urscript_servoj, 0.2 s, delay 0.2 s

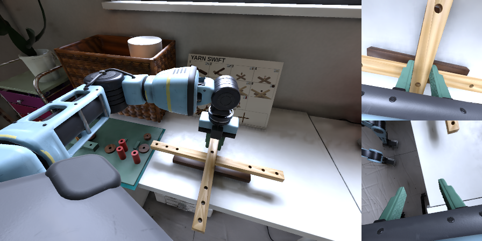R joints 111 44 -67 90 102 -97 -65, 540 -210 180, -14 33 -93, 92 39 0, 62. L joints 114 38 -84 97 84 -92 82, 537 181 96, 0 0 -100, 38 -92 0, 30. Torso joints 336. Base. Head 39 41. Camera 202 53 509, 58 48 -66, 64 -77 0
servoj([1.9430, 0.7639, -1.1723, 1.5742, 1.7747, -1.6965, -1.1381]) # right
rq_move(111) # right
servoj([1.9864, 0.6558, -1.4638, 1.7013, 1.4656, -1.6038, 1.4288]) # left
rq_move(186) # left
set_torso([0.336])
set_base([0.000, 0.000, 0.0000])
set_head([0.6883, 0.7222])

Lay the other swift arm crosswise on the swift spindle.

servoj([1.9664, 0.6486, -1.4695, 1.6936, 1.4476, -1.5858, 1.4265]) # left
rq_move(255) # left
